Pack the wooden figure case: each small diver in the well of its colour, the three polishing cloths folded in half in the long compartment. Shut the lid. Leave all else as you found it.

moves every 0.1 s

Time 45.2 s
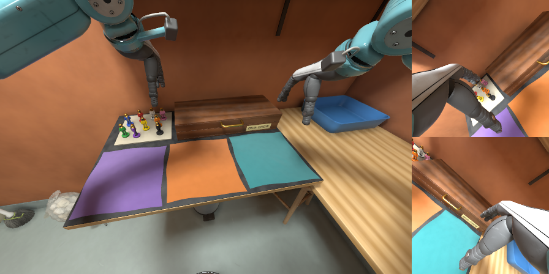C542 R561551334500600500489500599096t515488623i521606624m504606625e621537279 L467542342500600500511500401096t515512623i521394624m504394625e409521286 E494543

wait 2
B501500500
B502500500
B504500500
B505500500
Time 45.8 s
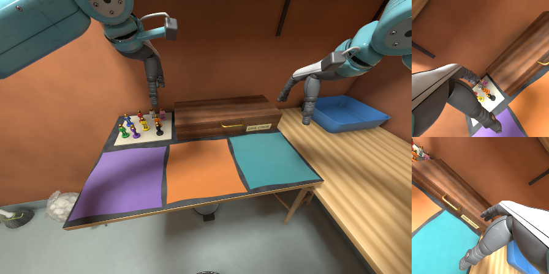C542 R561551334500600500489500599096t515488623i521606624m504606625e621537279 L467542342500600500511500401096t515512623i521394624m504394625e409521286 E494543

B506500500
B506500500
B507500500
B508500500
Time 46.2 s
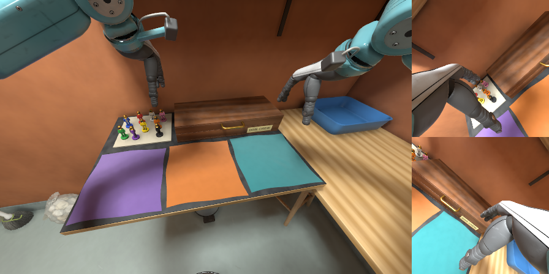C542 R561551334500600500489500599096t515488623i521606624m504606625e621537279 L467542342500600500511500401096t515512623i521394624m504394625e409521286 E494543

B509500500
B510500500
B510500500
B510500500
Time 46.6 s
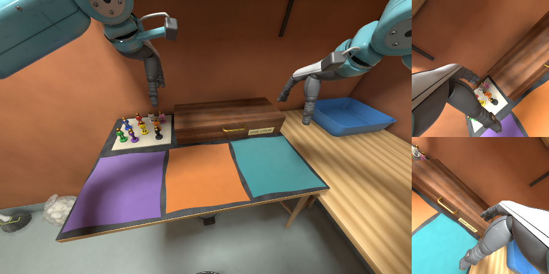C542 R561551334500600500489500599096t515488623i521606624m504606625e621537279 L467542342500600500511500401096t515512623i521394624m504394625e409521286 E494543

B510500500
B511500500
B511500500
B510500500
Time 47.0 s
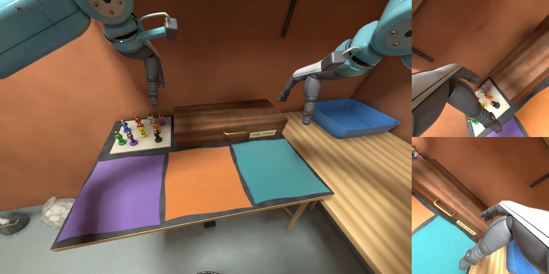C542 R561551334500600500489500599096t515488623i521606624m504606625e621537279 L467542342500600500511500401096t515512623i521394624m504394625e409521286 E494543

B510500500
B510500500
B509500500
B508500500
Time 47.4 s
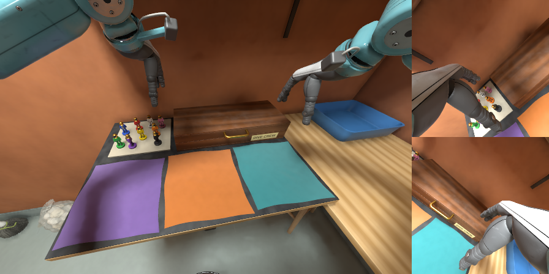C542 R561551334500600500489500599096t515488623i521606624m504606625e621537279 L467543342500600500511500401096t515512623i521394624m504394625e409521286 E494543

B507500500
B507500500
B506500500
B505500500
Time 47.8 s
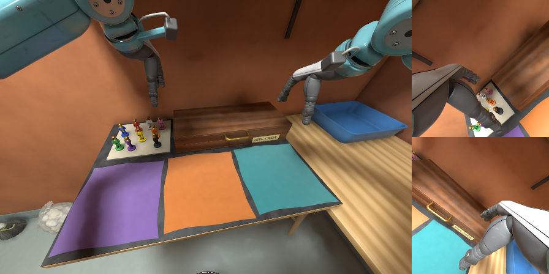C542 R561551334500600500489500599096t515488623i521606624m504606625e621537280 L467542342500600500511500401096t515512623i521394624m504394625e409521286 E494543

B503500500
B502500500
hold
hold
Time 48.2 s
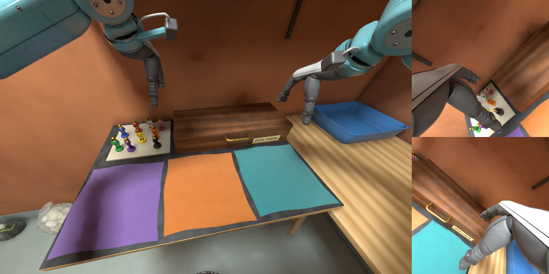C542 R561551334500600500489500599096t515488623i521606624m504606625e621537279 L467542342500600500511500401096t515512623i521394624m504394625e409521286 E494543

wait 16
E500493
E500471
E500439
E500410
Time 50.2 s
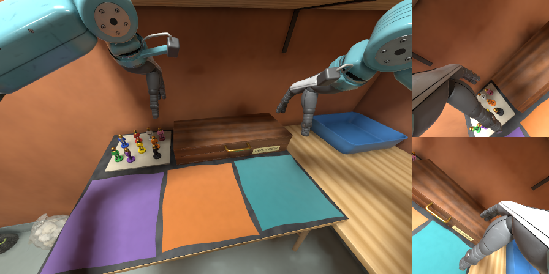C536 R561553333500600500489500599096t515488623i521606624m504606625e621539279 L467545341500600500511500401096t515512623i521394624m504394625e409523285 E494537

E500394
E500399
E500424
hold
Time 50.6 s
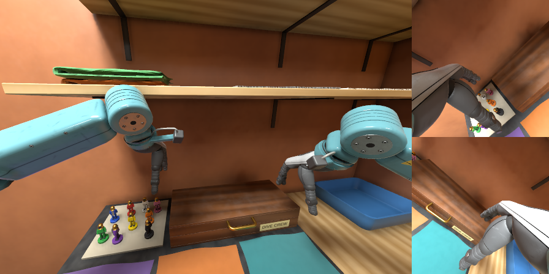C512 R561562332500600500488500599096t515488623i521606624m504606625e621548278 L467554339500600500512500401096t515512623i521394624m504394625e409532283 E494512

hold
hold
hold
hold
hold
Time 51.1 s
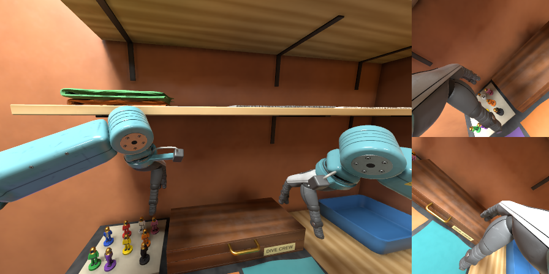C508 R561564332500600500488500599096t515488623i521606624m504606625e621550278 L467555339500600500512500401096t515512623i521394624m504394625e409534283 E494509

hold
E501506
E503529
E506561
E509591
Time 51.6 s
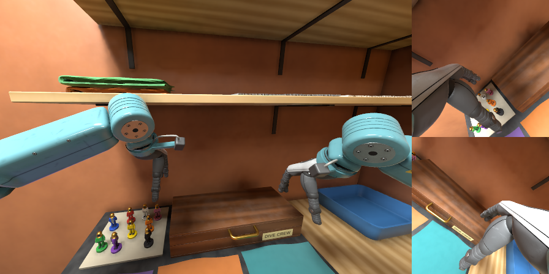C514 R562561331500600500489500599096t515488623i521606624m504606625e621547276 L468553340500600500510500401096t515512623i521394624m504394625e410531284 E494515

E511606
E511602
E508577
hold
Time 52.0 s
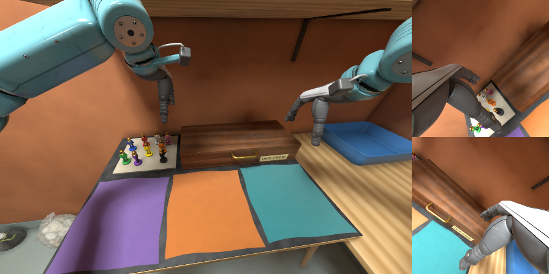C537 R566553330500600500494500600096t515488623i521606624m504606625e623539272 L473545342500600500506500400096t515512623i521394624m504394625e412523290 E497537

hold
hold
hold
hold
hold
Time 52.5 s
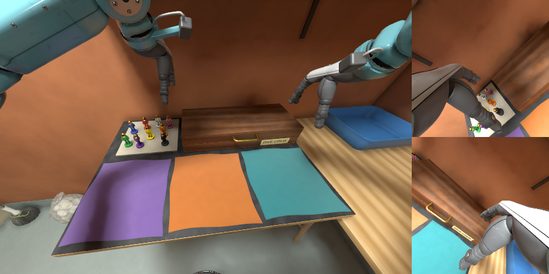C543 R567551330500600500495500600096t515488623i521606624m504606625e624537272 L474542344500600500505500400096t515512623i521394624m504394625e413521291 E497543

hold
R497501500501500500500t500505501i500495501m500495500
R494503500502499500500t500510501i500490501m500489500
R489506500503499500500t500511501i500488501m500488500
R485508500504499501500t500513500i500488500m500488500
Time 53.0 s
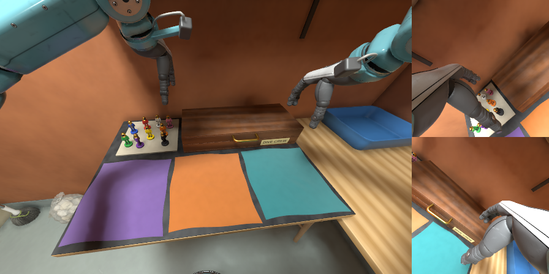C543 R565552330500600502494498600085t515497624i521596626m504597625e623537273 L474542344500600500505500400096t515512623i521394624m504394625e413521291 E497543

R483509501505498501500t500512500i500489500m500488500
R484510501505498500500t500512500i500489500m500488500
R484511501504498500500t500513500i500489500m500488500
R485511501504499501500t500512500i500488500m500488500
